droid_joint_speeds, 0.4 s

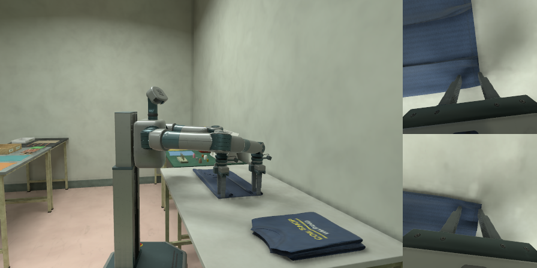R joints 93 33 -103 84 -87 79 37, 687 -219 17, 0 0 -100, 22 -98 0, 50. L joints 91 -19 -99 76 93 -81 108, 475 -266 17, 1 0 -100, 22 -98 0, 50. Torso joints 611. Base. Camera 304 -1769 520, 4 99 -11, 100 -3 1

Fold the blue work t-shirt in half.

[0.00, -0.01, 0.00, 0.01, -0.01, -0.01, 0.03, 0.73, 0.00, 0.03, 0.00, 0.06, -0.01, 0.01, 0.02, 0.73, 0.000, 0.000, 0.000, 0.000]
